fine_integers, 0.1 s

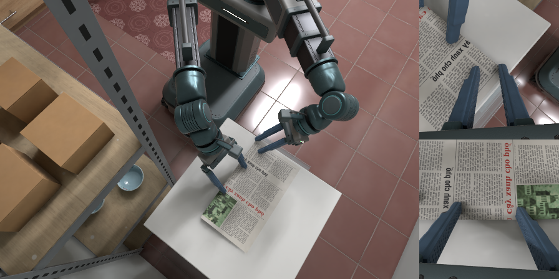R 587 453 333, 4 57 -82, 100 -8 0, 80. L 461 465 333, 41 -40 -82, -70 -71 -1, 27. Camera 756 479 1049, -29 -19 -94, -59 81 2
58676,45272,33259,-19608,-18031,-6100,7996,46130,46502,33286,25922,-10645,8174,2670

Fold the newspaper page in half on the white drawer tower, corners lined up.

57960,45002,35189,-19160,-16995,-7216,7996,45763,46717,35118,25200,-10087,9667,6670
